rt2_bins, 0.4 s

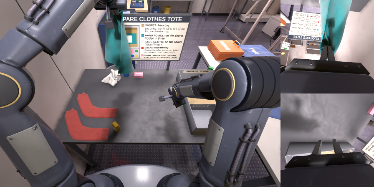R 516 -200 192, 42 -7 -90, 85 36 37, 36. L 633 101 627, 82 0 -57, 0 100 0, 3. Base. Head 0 49. Camera 52 0 785, 66 0 -75, 0 -100 0

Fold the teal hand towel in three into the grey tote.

0 128 149 141 103 97 170 164 133 128 123 128 127 128 253 128 128 128 128 128
